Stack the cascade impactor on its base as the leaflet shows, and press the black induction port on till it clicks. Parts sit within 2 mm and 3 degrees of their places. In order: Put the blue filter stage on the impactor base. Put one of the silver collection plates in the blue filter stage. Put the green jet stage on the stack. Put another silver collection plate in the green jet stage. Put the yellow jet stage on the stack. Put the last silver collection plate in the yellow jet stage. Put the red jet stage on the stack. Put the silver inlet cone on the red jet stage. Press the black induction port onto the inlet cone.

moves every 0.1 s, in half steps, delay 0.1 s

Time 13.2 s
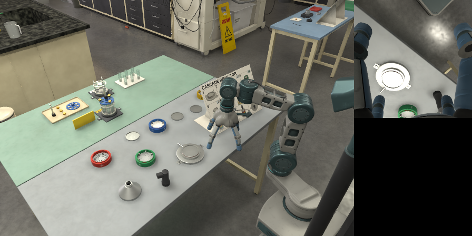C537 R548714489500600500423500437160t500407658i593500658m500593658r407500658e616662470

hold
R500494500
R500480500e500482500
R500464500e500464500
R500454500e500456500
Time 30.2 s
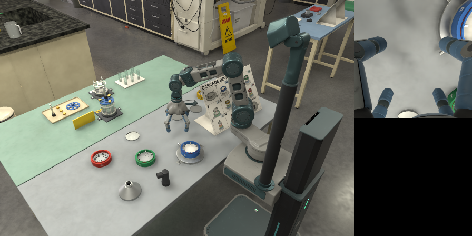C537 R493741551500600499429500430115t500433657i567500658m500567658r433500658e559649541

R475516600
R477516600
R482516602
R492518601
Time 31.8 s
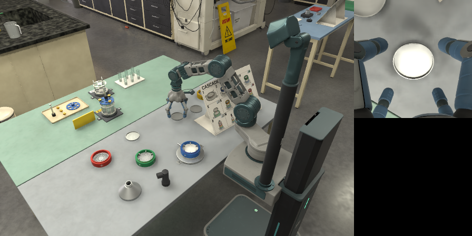C537 R493756599500600500429500430105t500438657i562500658m500562658r437500658e549661564

R502524499t500512500i488500500m500488500r512500500
R502518499t500512500i488500500m500488500r512500500
R500512500t500512500i488500500m500488500r512500500
Rt500512500i488500500m500487500r513500500
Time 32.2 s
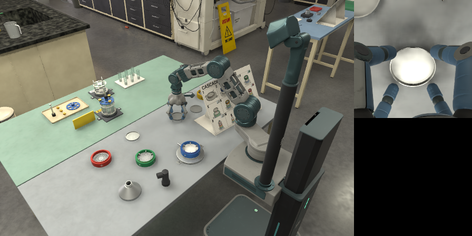C537 R493761599500600500429500430076t500454657i548500658m500548658r451500658e547663565

Rt500511500i487500500m500487500r513500500
Rt500501500i496500499m500496499r504500499
Rt500506498i489500497m500490497r510500497
Rt500507497i490500496m500489496r510500496
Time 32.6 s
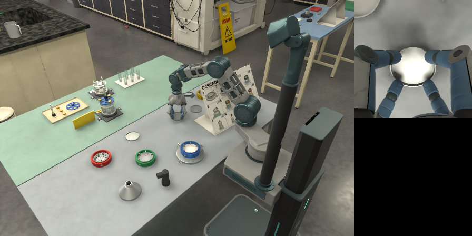C537 R493761599500600500429500430058t500461658i539500658m500539658r461500658e547663565

Rt500508498i488500497m500488497r511500497
Rt500509497i487500496m500487496r512500496
R500502500i486500496m500486496r514500496
R500494500t500511497i484500495m500484495r515500495
R499482498i483500495m500483495r516500495
R492462496t500512496i482500494m500482494r517500494
R485448492t500513496i481500494m500481494r518500494
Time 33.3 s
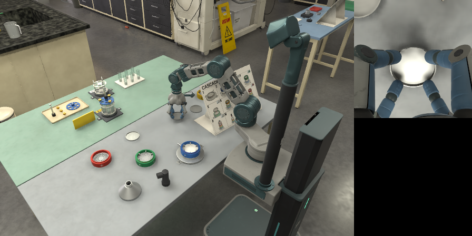C537 R493759599500600500429500430058t500462657i539500657m500539657r462500657e548662564

R479452481
R474468475
R482484481
hold
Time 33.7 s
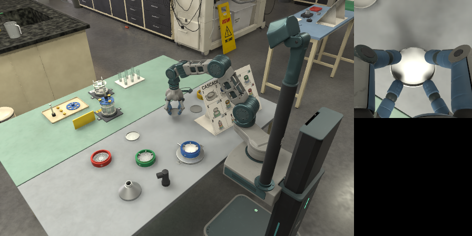C537 R489750595500600500429500430058t500462657i539500657m500539657r462500657e547660561

hold
R500500500
R497498497
R490490479
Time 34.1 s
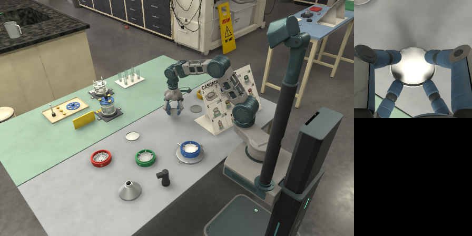C537 R488749594500600500429500430058t500462657i539500657m500539657r462500657e547660561

R485478458
R489472431
R500470413
R514472402
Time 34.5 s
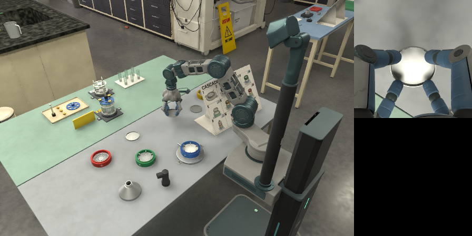C537 R486746586500600500429500430058t500462657i539500657m500539657r462500657e547658556

R525476400499500498500
R531482400
R534484401
R537484401
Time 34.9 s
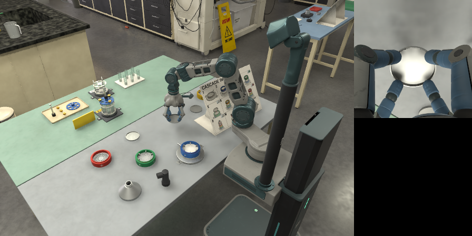C537 R490741564500600500429500430058t500462657i539500657m500539657r462500657e556651546

R538486402
R539488404
R538492402
R539498401
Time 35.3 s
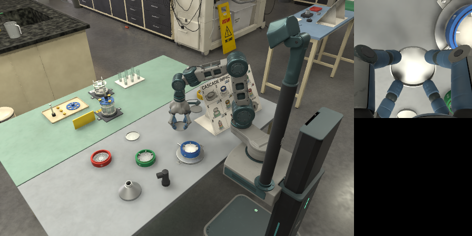C537 R498738543500600500429500430058t500462657i539500657m500539657r462500657e566647538

R541504403
R539510412
R533516425
R524518445
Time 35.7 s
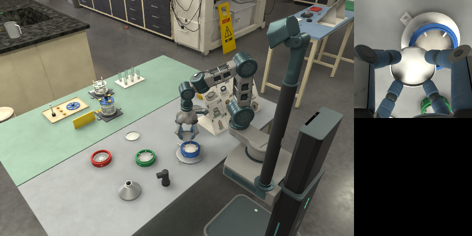C537 R507739523500600500429500430058t500462657i539500657m500539657r462500657e572645535

R516516466
R507510484500500500500
hold
hold
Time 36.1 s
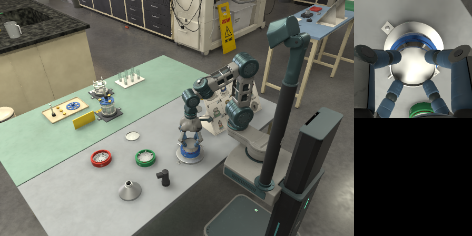C537 R511742515500600500429500430058t500462657i539500657m500539657r462500657e573645534

hold
R501512502t500510497i485500495m500485495r514500495
R500524500t500508497i488500496m500488496r511500496
R500524500t500507498i490500497m500490497r509500497
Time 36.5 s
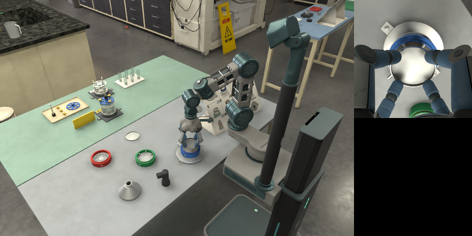C537 R511744515500600500429500430058t500462657i539500657m500539657r462500657e571645533

R500518500t500506499i492500498m500492498r508500498
R500512500t500505499i493500498m500493498r507500498
R500508500r506500498
Rt500504499i494500498m500494498r505500499
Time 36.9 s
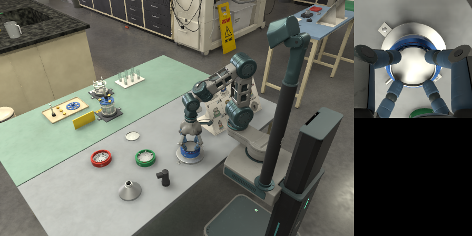C537 R511747515500600500429500430058t500461657i539500657m500539657r461500657e570646533

hold
Ri495500499m500495499r504500499
hold
Rt500503499i496500499m500496499
Rt500493501i506500501m500506501r494500501
R500494500t500474502i525500502m500525502r475500502
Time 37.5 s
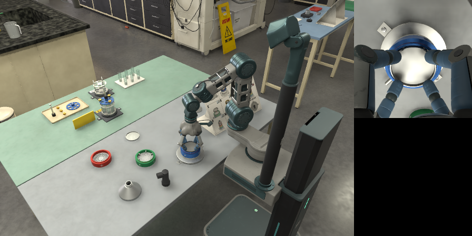C537 R511748514500600500429500430058t500461657i539500657m500539657r461500657e570646533

R500482500t500462500i538500500m500538500r462500500
R494472500t500468499i534500499m500534499r466500499
R473464496t500482498
R448462491
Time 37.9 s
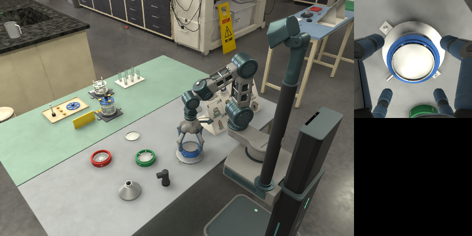C537 R510743514500600500429500430129t500425658i573500658m500573658r427500658e571645533

R424474488
R407488487r498500500
R399502486i501500500m500501500
R399510486
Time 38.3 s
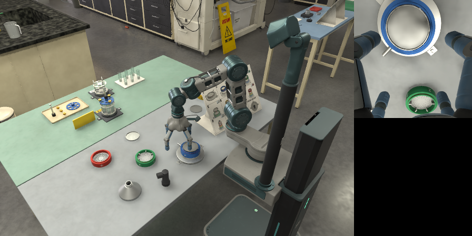C537 R493738512501600500429501430137t500422657i578500657m500578658r422500657e560646529

R401514485
R401516485e414534479
R401520485
R405526486
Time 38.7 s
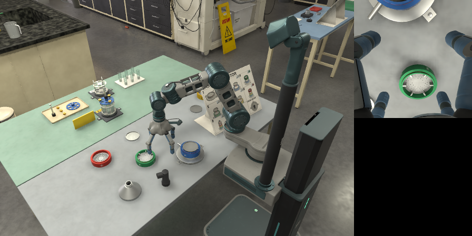C537 R471741509501600500429501430138t500422657i578500658m500578658r421500657e540652523

R412532486
R426536487
R451534494
R475530498
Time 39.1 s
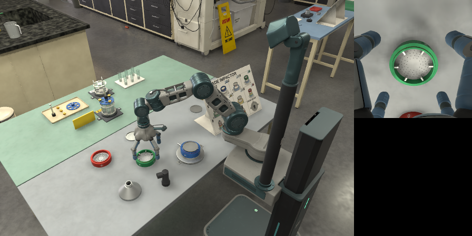C537 R454748506501600500429501430138t500422657i578500658m500578658r421500657e522662518

R490518498
hold
hold
hold
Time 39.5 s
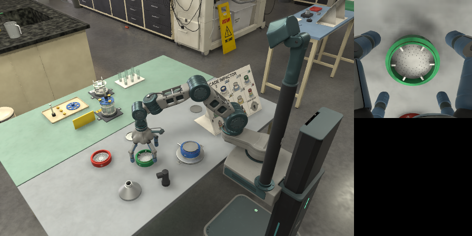C537 R451752505500600500429500430138t500422657i578500658m500578658r421500657e519665517

R501522502t500506500i494500500m500494500r506500500
R498542501t500512500i488500500m500488500r512500500
R498542501t500512500i488500500r512500500
R500530500t500512500i488500500m500488500r512500500
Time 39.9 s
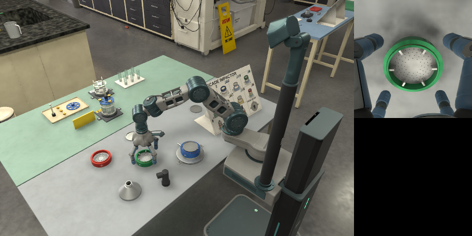C537 R451757506500600500429500430123t500430657i572500658m500572658r428500657e518666517

R500518500t500511500i488500500m500488500r512500500
Rt500504500i494500500m500494500r507500500
R500504500t500515499i477500498m500477498r523500498
Rt500526495i461500491m500461491r539500491
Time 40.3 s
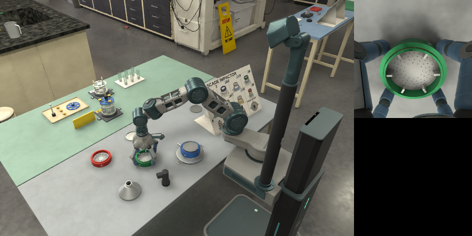C537 R451761506500600500429500430103t500439657i561500658m500561658r439500657e517667517

Rt500535491i449500484m500449484r551500484
R500498500t500532492i453500486m500453486r547500486
R500490500t500526495i460500490m500460490r540500490
R503480500t500522497i466500493m500466493r533500493
R511462501t500518498i472500495m500472495r528500495
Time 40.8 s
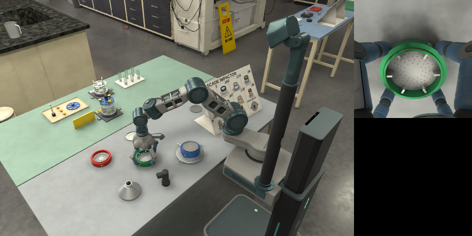C537 R451760506500600500429500430099t500442657i559500657m500559658r441500657e517667517

R522446505t500516498i475500496m500475496r525500496
R531448505t500515499i477500497m500477497r523500497
R535462504
R524482503i476500497
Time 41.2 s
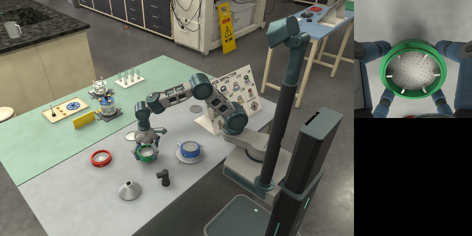C537 R455751506500600500429500430100t500441657i559500657m500560658r441500657e523662518

R508494501t500517498i474500496m500474496r526500496
Rt500519497i472500495m500472495r528500495
Ri471500495m500471495
R504496502m500472495
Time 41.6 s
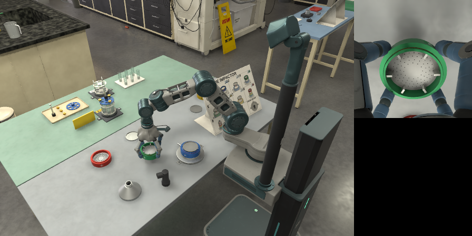C537 R458749507500600500429500430100t500441657i559500657m500560658r441500657e525660519

R522486505t500518498i472500496r527500496
R544478505t500517498i473500496m500473496r526500496
R563470510
R576470512i474500496m500474496r525500496
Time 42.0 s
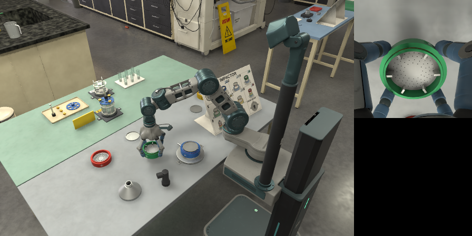C537 R463747507500600500429500430099t500441657i559500658m500560658r441500657e530657520

R583472514
R584474513
R584478513
R586480511
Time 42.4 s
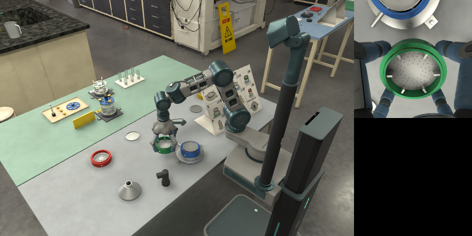C537 R480741510499600500429500430100t500441657i559500658m500560658r441500657e546650525

R586482511
R586486511
R584494513
R578504512
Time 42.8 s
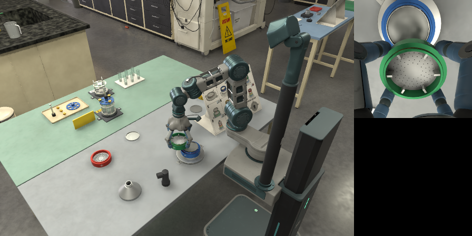C537 R498738513499600500429500430100t500441657i559500658m500560658r441500657e563646530

R555514509
R529520504
R511514501
hold
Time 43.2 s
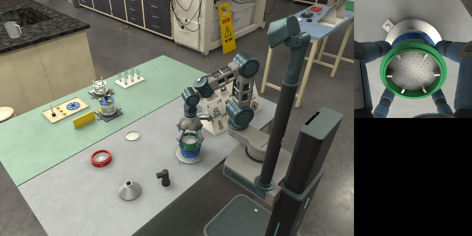C537 R510740515499600500429500430100t500441657i559500658m500560658r441500657e573645534

hold
R500498500
R500502500
R500516500
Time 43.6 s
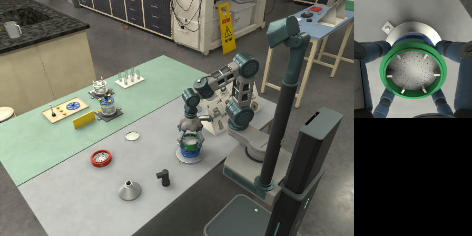C537 R511741515500600500429500430100t500441657i559500658m500560658r441500657e573645534

R500528500
R500528500
R500518500
R500510500
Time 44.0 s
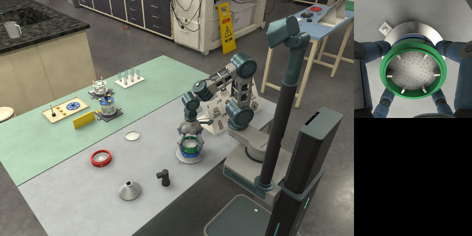C537 R511746514500600500429500430100t500441657i559500658m500560658r441500657e571645533

R500506500
R500504500
R502504499
hold
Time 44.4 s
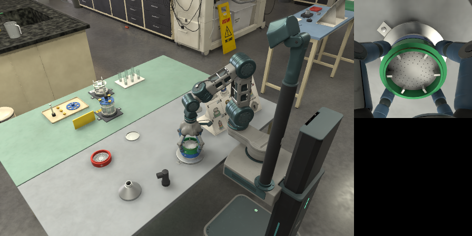C537 R511748514500600500429500430100t500441657i559500658m500560658r441500657e569645533

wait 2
Rt500508500i487499499m500487499r513499499
R500496500t500499500i499500500m500499500r499500500
R500484500t500498500i502500500m500502500r498500500
R500470503t500496500i504500500m500504500r496500500
R495454512500498500500t500494500i507500500m500507500r494500500
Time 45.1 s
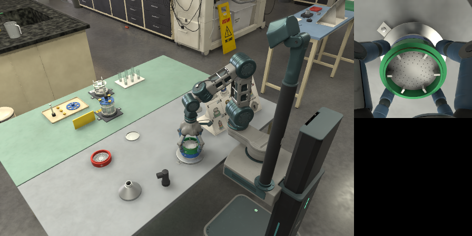C537 R511747514500600500429500430103t500439657i561500658m500561658r439500657e570645533

R488446529500496500500t500494500i506500500m500505500
R472456557500492500500t500497500i503500500
R461472580500488500500r499500500
R455486593500486500500
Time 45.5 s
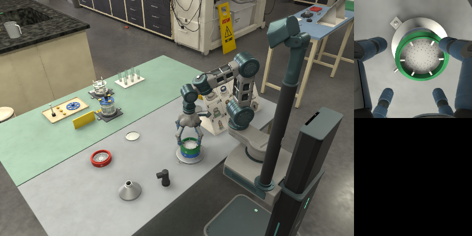C537 R508737521499600500431500427114t500433657i567500658m500566658r434500657e573645535

R455492596501486502500
R455494596501486502500
R455496596501484502500
R458500599503484500500
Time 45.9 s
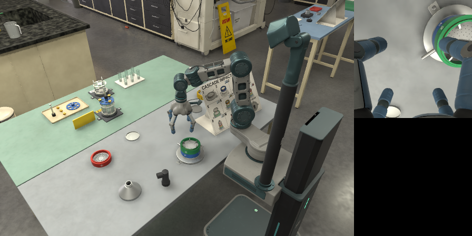C537 R498734541499600499440499420114t500433657i567500658m500566658r433500657e566646538

R462500600504482502500
R467502601503482503500
R473504601501482502500
R481506605501482502500
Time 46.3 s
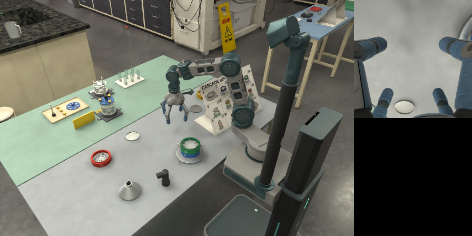C537 R490734562499600500451500413114t500433657i567500658m500566658r433500657e557650545

R491510604501482502500
R506514603503482500500
R520516601503482500500
R536520592500482500500
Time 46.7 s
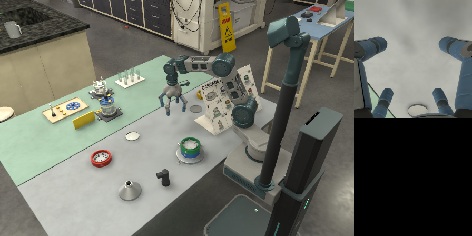C537 R488736585500600500464500407114t500433657i567500658m500566658r433500657e551655554

R554524585500482500500
R569528572501482502500e541506536
R580530561501484502500e550502531
R585534554502486499500e549500527
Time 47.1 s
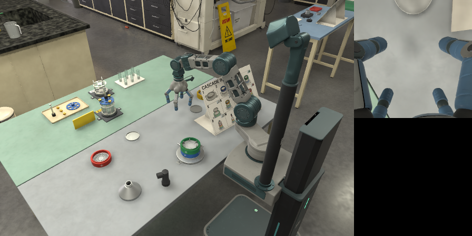C537 R498741603500600500477500403114t500433657i567500658m500566658r433500657e556658564

R581538549502486499500e545500525
R575540542500488500500e538500520
R565538534500492500500e531502518
R549530524500494500500
